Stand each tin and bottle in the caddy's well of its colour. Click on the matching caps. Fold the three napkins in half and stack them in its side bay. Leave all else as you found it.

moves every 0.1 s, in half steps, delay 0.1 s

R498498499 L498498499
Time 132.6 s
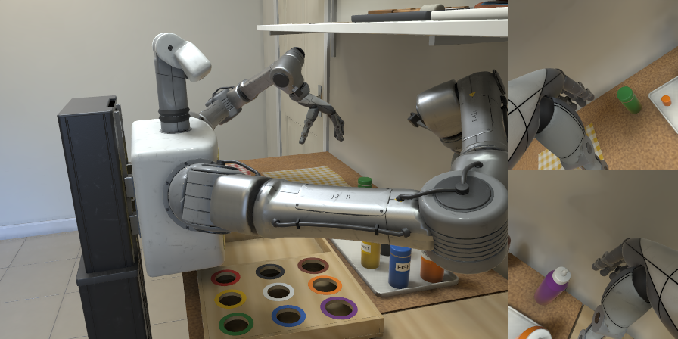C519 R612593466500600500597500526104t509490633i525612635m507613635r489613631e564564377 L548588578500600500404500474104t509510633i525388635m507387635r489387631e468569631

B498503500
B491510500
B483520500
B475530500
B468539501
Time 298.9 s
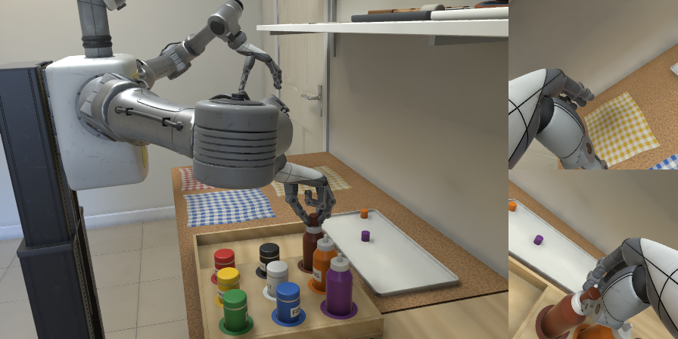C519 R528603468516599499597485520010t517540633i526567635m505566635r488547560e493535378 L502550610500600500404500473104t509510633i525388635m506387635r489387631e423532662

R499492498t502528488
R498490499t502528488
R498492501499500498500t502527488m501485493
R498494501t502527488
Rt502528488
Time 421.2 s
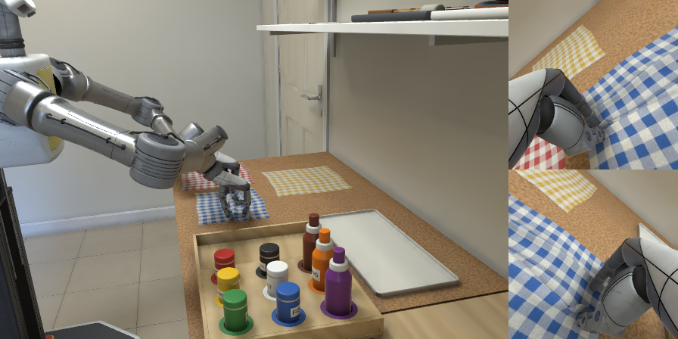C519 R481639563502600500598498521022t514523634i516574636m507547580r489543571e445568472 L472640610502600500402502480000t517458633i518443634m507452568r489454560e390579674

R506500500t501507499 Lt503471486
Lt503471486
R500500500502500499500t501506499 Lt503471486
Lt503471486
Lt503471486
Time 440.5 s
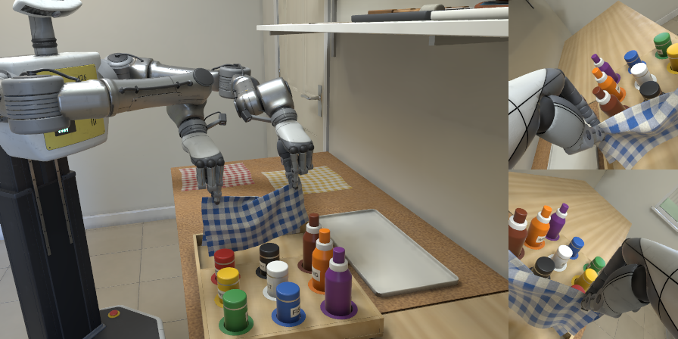C519 R475593476505599489537488408000t517544635i518556636m507549568r489546560e401530447 L522592495504599489463512592000t517457634i518443635m507452568r489454560e480545608

R502502499498520501500t505537482e523480527 L511500467498518499500t504469485
R501504502498516499500t505537482 L507504475498516499500t504469485
R502504501498512499500t505537482e513496517 L507506481498514499500t504469485
R503508497500508500500t505537482 L506508484t504469485
R504516493500506500500t505537482 L504514484499504498500t504469485
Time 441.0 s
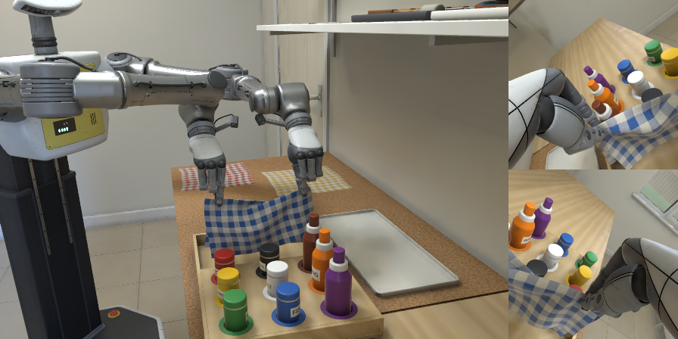C519 R477594476503599486522486403000t517544635i518556636m507549568r489546560e406526453 L525594487502599487479514597000t517457634i518443635m507452568r489454560e478545596

R503524491t505537482 L503520489t504469485
R502524493t505537482 L500524494t504469485
R499518496t505537482 L499518498t504469485
R498510501t505537482 L496512501t504469485
Rt505537482 Lt504469485
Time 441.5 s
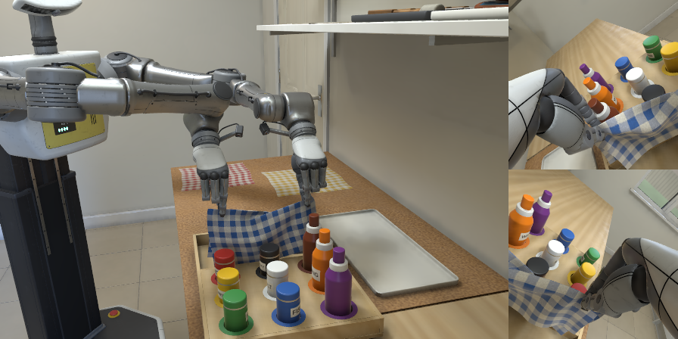C519 R478599474503599486519486403000t517544635i518556636m507549568r489546560e407529454 L527599484503599486481514597000t517457634i518443635m507452568r489454560e476547591

Rt505537482 Lt504469485
Rt505537482 Lt504469485
Rt505537482 Lt504469485
R498500501t505537482 Lt504469485
Rt505537482 Lt504469485
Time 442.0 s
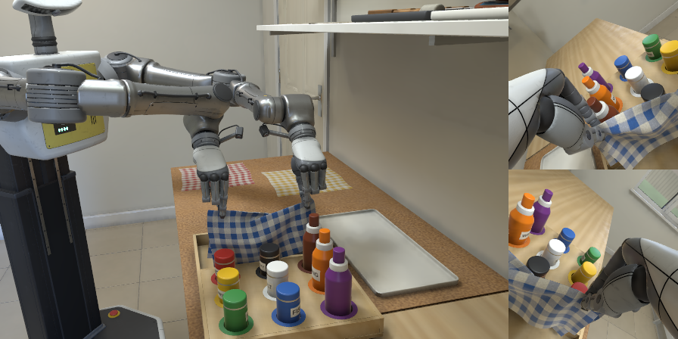C519 R478600474503599486519486403000t517544635i518556636m507549568r489546560e407529454 L527600484503599486480514597000t517457634i518443635m507452568r489454560e476548591

R496500501t505537482 L496496501t504469485
Rt505537482 Lt504469485
Rt505537482 L494496502t504469485
Rt505537482 Lt504469485
R498498501t505537482 Lt504469485
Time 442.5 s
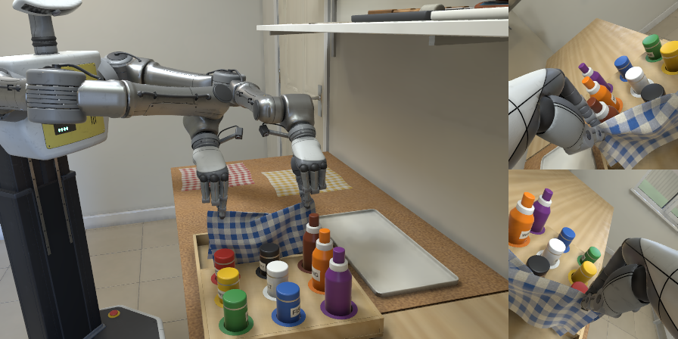C519 R478600474503599486519486403000t517544635i518556636m507549568r489546560e407529454 L527600484503599486480514597000t517457634i518443635m507452568r489454560e476548591

Rt505537482 Lt504469485
Rt505537482 Lt504469485
Rt505537482 L496498501t504469485
Rt505537482 Lt504469485
R498500501t505537482 L496500501t504469485
R498504501t505537482 L497504503t504469485
R498510501t505537482 L497510503t504469485
